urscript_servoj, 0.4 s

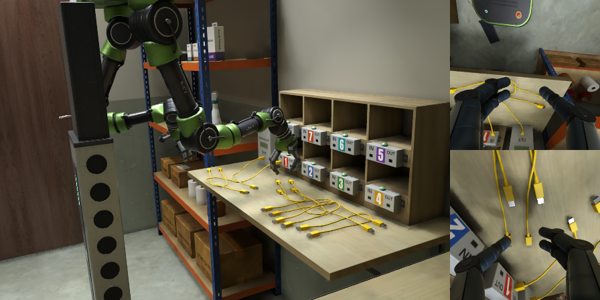R joints -16 14 85 -14 -64 -144, 604 -74 936, -1 16 -99, -96 26 5, 45, tips 0 -32 145, 12 30 146, -12 30 146. L joints -28 -35 135 -43 -104 -66, 284 218 977, 27 0 -96, 0 100 0, 46, tips 0 32 145, 12 -32 146, -12 -31 146. Torso joints 755. Base. Camera -244 -1393 1402, 40 89 -23, 91 -42 -5
servoj([-0.2762, 0.2527, 1.4806, -0.2357, -1.1115, -2.5064]) # right
rq_move(164) # right
set_thumb([0.000, -0.032, 0.145]) # right
set_index([0.012, 0.030, 0.146]) # right
set_middle([-0.012, 0.030, 0.146]) # right
servoj([-0.4813, -0.6072, 2.3621, -0.7583, -1.8214, -1.1558]) # left
rq_move(161) # left
set_thumb([0.000, 0.032, 0.145]) # left
set_index([0.012, -0.032, 0.146]) # left
set_middle([-0.012, -0.031, 0.146]) # left
set_torso([0.755])
set_base([0.000, 0.000, 0.0000])

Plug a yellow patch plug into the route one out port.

servoj([-0.2849, 0.2571, 1.4751, -0.2445, -1.1138, -2.4981]) # right
rq_move(163) # right
set_index([0.012, 0.031, 0.147]) # right
set_middle([-0.012, 0.031, 0.147]) # right
servoj([-0.4556, -0.6129, 2.3627, -0.7532, -1.7996, -1.1696]) # left
set_thumb([0.000, 0.033, 0.145]) # left
set_base([0.001, 0.029, 0.0004])
